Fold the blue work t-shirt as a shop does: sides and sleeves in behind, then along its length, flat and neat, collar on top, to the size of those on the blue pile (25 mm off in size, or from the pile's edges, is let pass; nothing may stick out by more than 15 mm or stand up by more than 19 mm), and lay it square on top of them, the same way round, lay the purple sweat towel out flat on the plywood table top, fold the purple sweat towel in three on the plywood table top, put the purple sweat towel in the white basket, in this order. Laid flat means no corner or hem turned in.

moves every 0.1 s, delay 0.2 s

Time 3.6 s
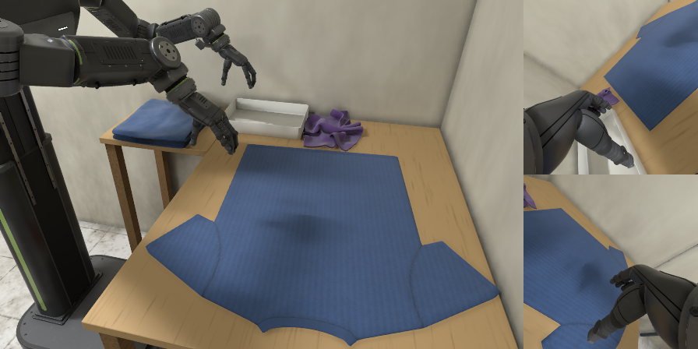C532 R474599431500600500597500477079t513494605i518585605m503587605r490587602l476586587e407537377 L482604541499600500403499523079t513505605i518415605m503413605r490413602l476414587e396577584

R466520475t500514502i500493501m500497500r500494500l500498501 L517520482t500485502i500507501m500503500r500506500l500504502
R466523475500499500500t500502500i500498500m500495500r500496500 L518522481500498499500t500497500i500503500m500505500r500504500l500501501
R466525475500498500500t500507501i500496501m500497501r500495500l500497501 L517524481t500495501i500504501m500503501r500505500l500503502
R467528477t501518500i500490501m500494501 L516526483500498499500t501483499i500510500m500506500l500504502
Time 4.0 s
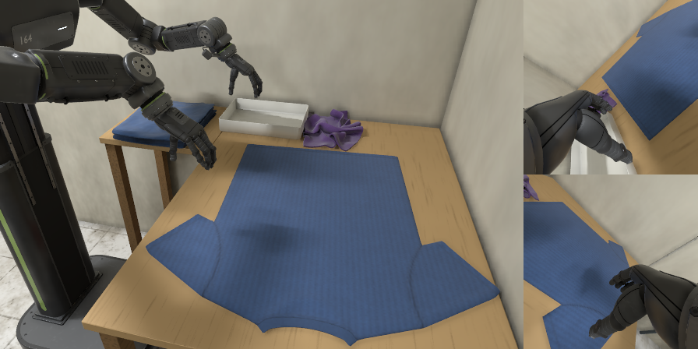C532 R463605423501600500597499478069t513501606i518580606m503584605r490582602l477581589e398538370 L488610536499600500402499522068t513498606i518420606m503416605r490418602l476418589e402577582

R469530479t500499499i500498499m500496500r500496500l500497501 L514527484t500502499i500502500m500504500r500505500l500502501
R473532482500499501500t500496498r500496500 L512529486i500500499r500504500l500504502
R477533484t499492498i500502498m500496499r500495500l499498501 L510530488500499500500t499509498i500500499m500505500r500505500l500505502
R481534486500498500500t500499499i500497500m500495500r500496500 L508530491500498499500t500502499i500502499m500505500r500504500l500504502
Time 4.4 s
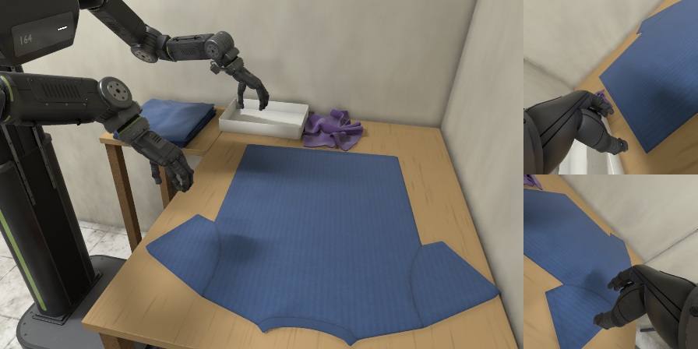C532 R452614416501600500598499479054t513509606i518574606m503578606r490578602l478575591e388542364 L493619530500600500402500520054t513491606i518426606m503422605r490423602l476420590e406581574

R485534490500498500500t500504500i500494500m500495500r500495500l499498500e480526499 L506530494t500496500i500504500m500505500r500505500l501504501
R489529493t500505500m500495500e468543502 L503529496500498499500t500496500i500504500m500505500l501504500
R493519495501499501500t500511500i500494500m500498500e470540504 L501527497t500496500l500503500
Rt501523497i500489499m500494499e479526503 L499519499l499500499
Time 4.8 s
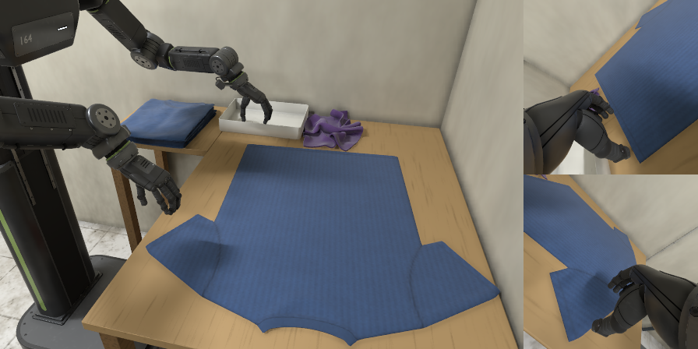C532 R446625412500600500598500481054t513506604i518572605m503573605r490572602l477573592e382547362 L496629527500600500402500519056t513496605i518428605m503427605r490429602l477427592e407585568

R498503497500500500500t500503500i500498500m500498500 L499510500l499498499
Rt500493500i500503500m500499500 Lt500491500i500506500m500503500l499497498
Lt500499500i500501500m500501500l499495498
R500499501m500501500 Lt500495500i500502500m500501500l499497498
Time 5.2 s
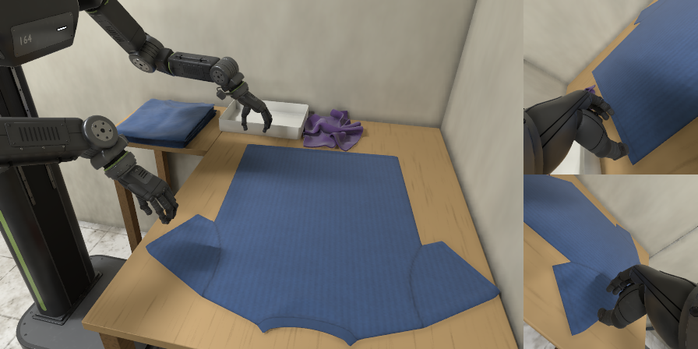C532 R445629410499600500598501482035t513519604i518565605m504569605r490571602l477572592e374557363 L496635527500600500402500518050t513493605i518430605m504430605r490430602l478432593e407587566

Lt500502500i500497500m500499500l499497498
Ll500498499
Ll500498499
R499498501 L499498500l499497498
Ll499497498
Ll499497498
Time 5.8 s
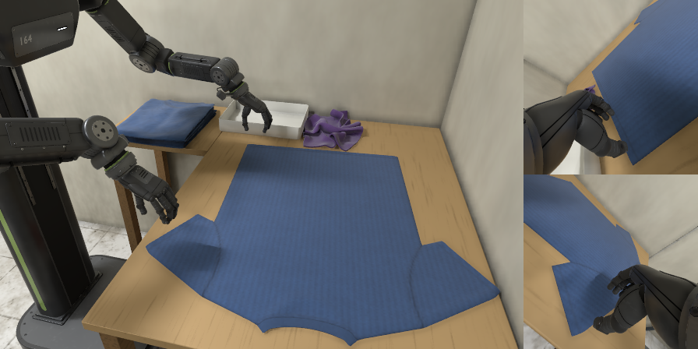C532 R445629410499600500598501482049t513508604i518570605m503570605r490571602l477572592e374557363 L497635527500600500402500518046t513490605i518431605m504431605r490430602l478431593e407587566

Ll499497498
Ll499497498
Ll499497498
Ll499497498
R498500501501501500500 Ll499497498
R497501504504502501500 Ll499497498
R495502511511505503500 Ll499497498
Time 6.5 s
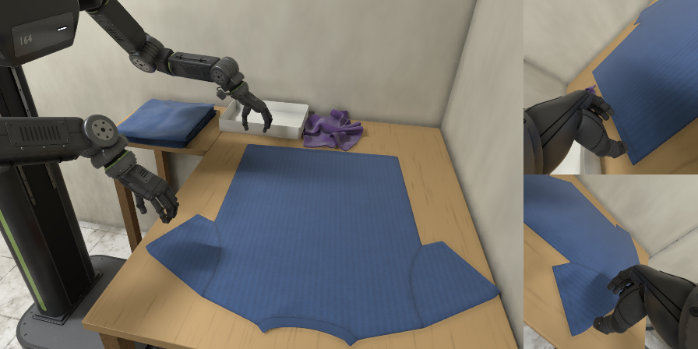C532 R445629411499600500598501482049t513508604i518570605m503570605r490571602l477572592e374557363 L497635527500600500402500518047t513490605i518431605m504431605r490430602l477431593e407587566

R492503521519509505500e501501501 Ll499497498
R489503531529515508500e501501501 Ll500497498
R486500541539521512500e501501501
R486494549548528516500e500502501
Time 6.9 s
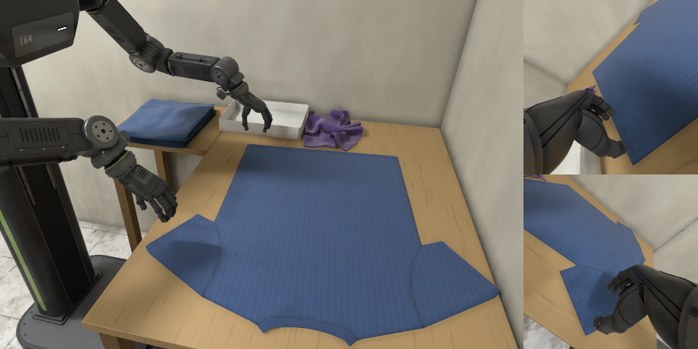C532 R444630415496599514597507476049t513508604i518570605m503570605r490571602l477572592e373557363 L497635527500600500402500518047t513490605i518431605m504431605r490430602l477431593e407587566

R487486554555535521500e499502501
R491476556562541527500e499503501
R498465554568548533500e498503501
R508455547573554539500e498503501
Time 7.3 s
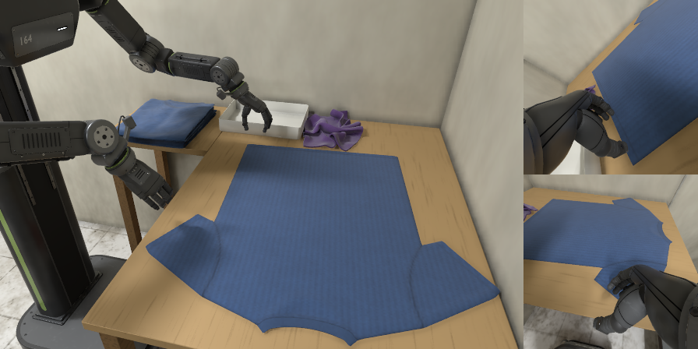C532 R440627433494576565581542459049t513508604i518570605m503570605r490571602l477572592e373558363 L497635527500600500402500518047t513490605i518431605m504431605r490430602l478431593e407587566

R519449536576559545500e498503501
R529447520579563551500e498504501
R537451502582565557500e498504501
R542461484584566561500
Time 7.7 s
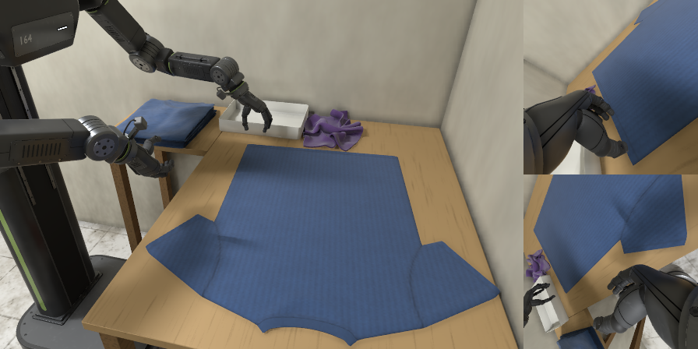C532 R444611449529507595529595484049t513508604i518570605m503570605r490571602l477572592e373559364 L497635527500600500402500518047t513490605i518431605m504431605r490430602l478431593e407587566

R542476468585566562500
R538492456585566562500e496506502
R530509448584566561500e496506502
R519523446582566558500e497505502
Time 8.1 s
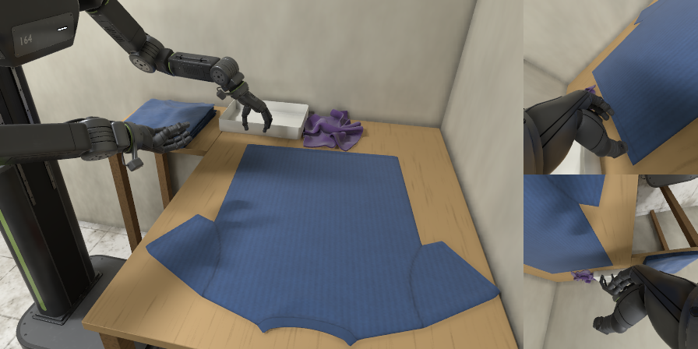C532 R460598442592482534487569571049t513508604i518570605m503570605r490571602l477572592e372560364 L497635527500600500402500518047t513490605i518431605m504431605r490430602l478431593e407587566

R506535448578566554500e497505502
R493543453571565549500e497505502
R482546460564563544500e498504502
R474545468556560540500e498504502
